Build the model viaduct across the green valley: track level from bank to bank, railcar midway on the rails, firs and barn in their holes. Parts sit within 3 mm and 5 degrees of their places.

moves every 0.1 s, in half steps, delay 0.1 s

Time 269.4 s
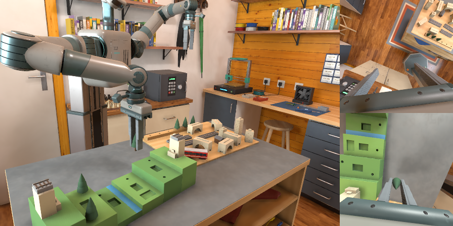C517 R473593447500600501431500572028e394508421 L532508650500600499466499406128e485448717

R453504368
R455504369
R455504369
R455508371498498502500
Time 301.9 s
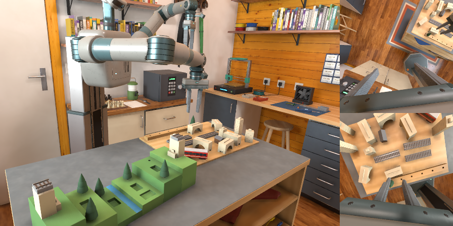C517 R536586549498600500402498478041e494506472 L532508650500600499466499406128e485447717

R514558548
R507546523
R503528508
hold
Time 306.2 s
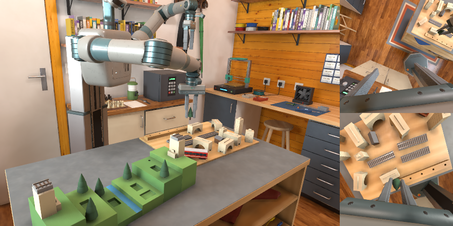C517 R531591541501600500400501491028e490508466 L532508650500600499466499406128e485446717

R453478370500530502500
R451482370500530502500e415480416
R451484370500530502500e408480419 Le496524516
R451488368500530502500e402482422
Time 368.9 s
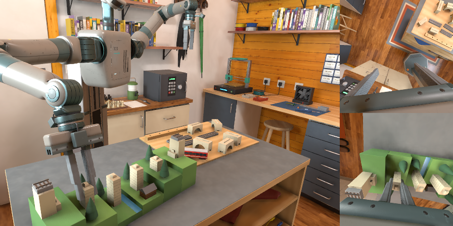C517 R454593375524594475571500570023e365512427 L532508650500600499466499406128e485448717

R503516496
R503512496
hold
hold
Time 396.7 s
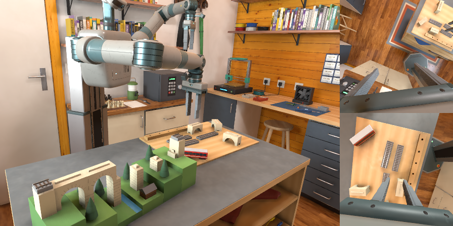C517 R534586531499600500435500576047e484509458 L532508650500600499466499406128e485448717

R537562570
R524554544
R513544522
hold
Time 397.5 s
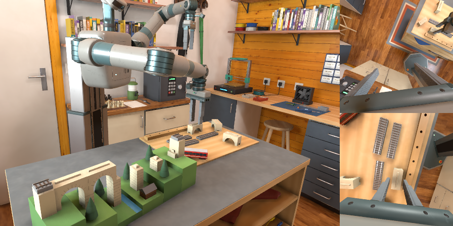C517 R540598543500600500435500576047e494517472 L532508650500600499466499406128e485448717

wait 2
R500502498
R500504498
R498512498
R496524497
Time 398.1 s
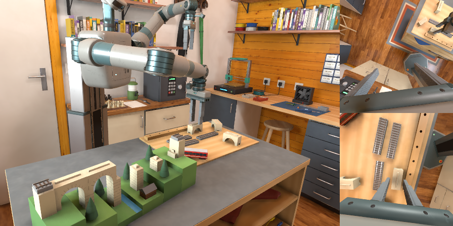C517 R540598543500600500436500576047e494517472 L532508650500600499466499406128e485448717

R497536495
R499542496
R501540496
R500532498
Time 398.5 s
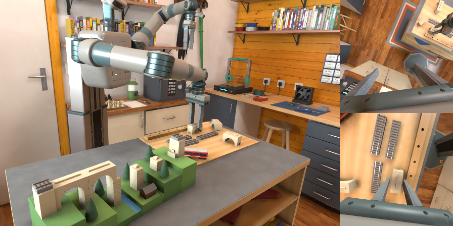C517 R540604543500600500436500576047e494519472 L532508650500600499466499406128e485448717

hold
R500510498
hold
hold
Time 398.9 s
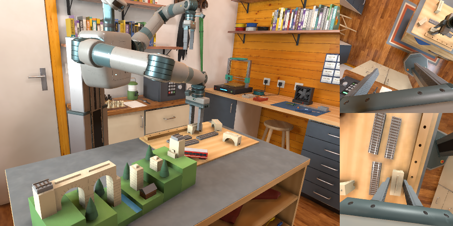C517 R540606543500600500436500576047e494522472 L532508650500600499466499406128e485448717

hold
R500502498500500500460
R500502498500500500460
R502502498500500500464
hold
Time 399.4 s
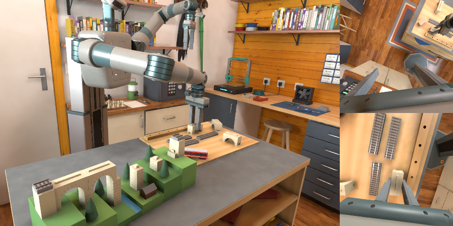C517 R540607543500600500436500576036e494522472 L532508650500600499466499406128e485448717

R503496496
R501482496
R496458483
R486434466
R476418442500498500500
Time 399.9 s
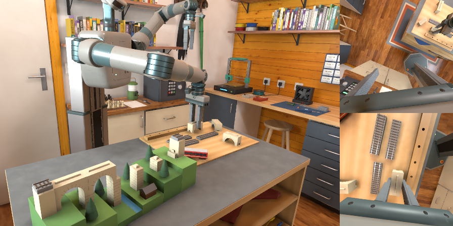C517 R539602542500600500436501576036e493520471 L532508650500600499466499406128e485448717

R465418418
R457426399
R451436386502498502500
R450446380e423456417
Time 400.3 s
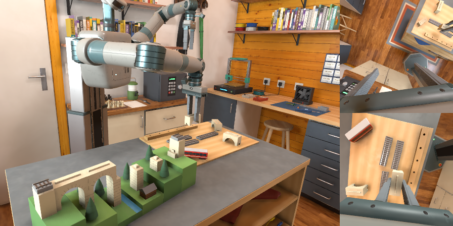C517 R533589529501600500435501576036e486512460 L532508650500600499466499406128e485448717

R446454376500498502500
R447460374
R445466371500498502500
R445472371500498502500
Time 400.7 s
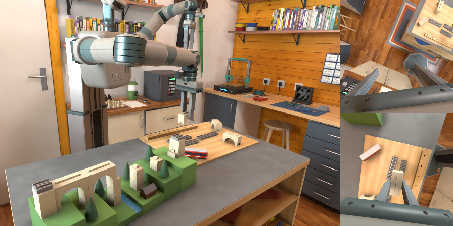C517 R524580508501600500434501575036e470506445 L532508650500600499466499406128e485449717

R445476369
R445478371500498500500e397482444
R447480370500498500500
R445484369
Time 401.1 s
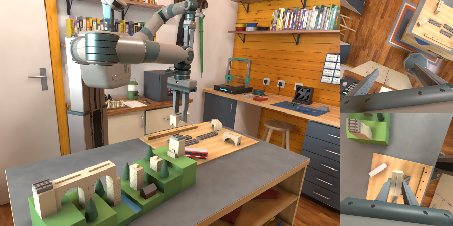C517 R515576487501600500433500574036e451504432 L532508650500600499466499406128e485449717

R445488369500498502500
R443490369
R443494369498498502500
R445496369498498500500e400500476
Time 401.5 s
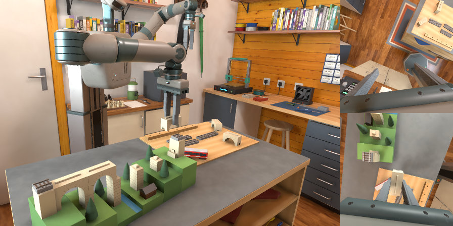C517 R505573465500600501432500574036e432504425 L532508650500600499466499406128e485449717

R445498369e407496483
R445498367500498500500
R443500367
R443500367500498500500
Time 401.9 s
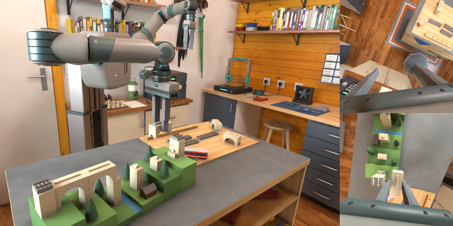C517 R495572444501600500431500573036e415505421 L532508650500600499466499406128e485449717

R445502367
R445504367498498500500
R445504369498498502500e441500500
R446504376
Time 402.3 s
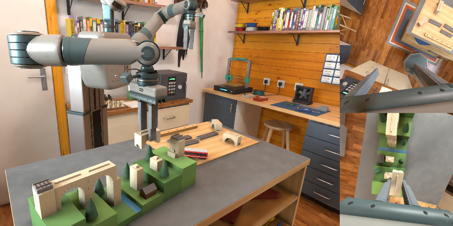C517 R486572422501600501430500572036e402507420 L532508650500600499466499406128e485450717

R451504384500498502500
R459510402
R468522421498498500500
R479530445
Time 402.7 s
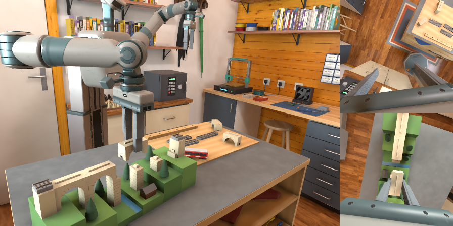C517 R477573404500600501430499571036e396507420 L532508650500600499466499406128e485449717

R488536468
R496528485
R501518494
hold
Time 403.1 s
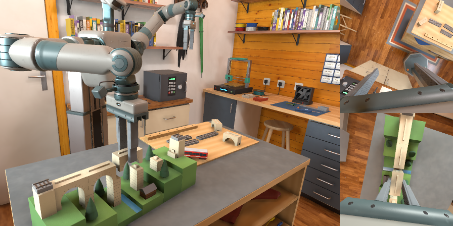C517 R475577399500600500429500571036e394509421 L532508650500600499466499406128e485449717

R501506496
hold
hold
hold
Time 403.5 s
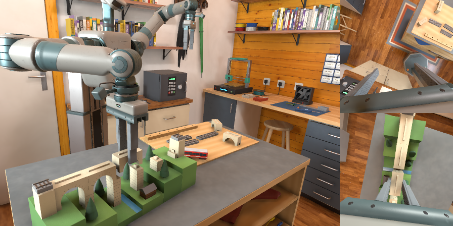C517 R475578399500600500429500571036e394509421 L532508650500600499466499406128e485449717

hold
R501504496
R497506494
R495510491
R491512491502502500500
R493512491
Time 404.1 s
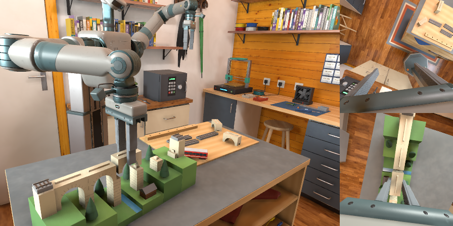C517 R474579398500600500429500571036e394509421 L532508650500600499466499406128e485449717

R497512494
R501514496
R503514496
R503514496
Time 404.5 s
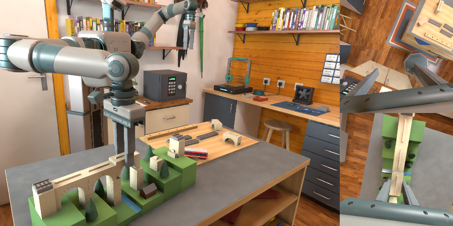C517 R473580397500600500430500571036e393510421 L532508650500600499466499406128e485449717

R501514496
R500514498
R500512498
hold
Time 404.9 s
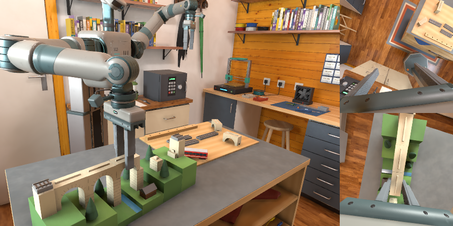C517 R473582397500600500430500571036e393510421 L532508650500600499466499406128e485449717

hold
R503504496500500500511
hold
R503502496
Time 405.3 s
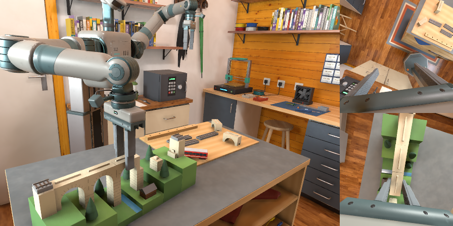C517 R473582397500600500430500571037e393510421 L532508650500600499466499406128e485449717

R503500496
R502488498
R504474501
R513448510502504500500
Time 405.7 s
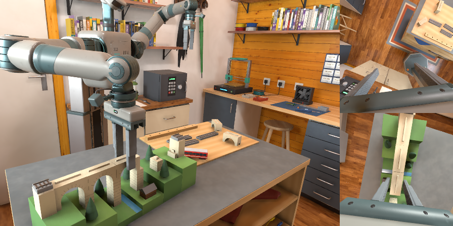C517 R474581397500600500430500571047e393510421 L532508650500600499466499406128e485449717

R525430522502510502500
R543432540500518502500
R557448556500524502500e540474499
R575470575500530500500
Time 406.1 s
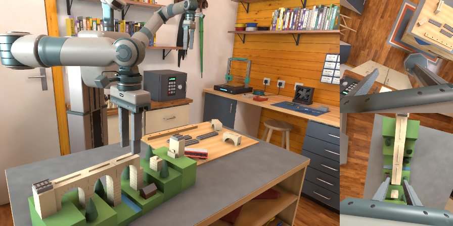C517 R478570402500600500435500576047e396508420 L532508650500600499466499406128e485449717

R587488587502534500500
R594500596502538500500
R597504600502540500500
R597506600500540500500
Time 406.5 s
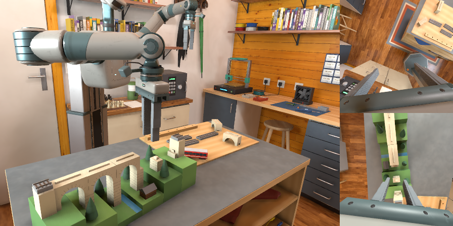C517 R492567417500600500451500587047e407505420 L532508650500600499466499406128e485449717

R597508602500540500500e595482515
R597508600500540500500
R597510600502540500500
R599510600502540498500
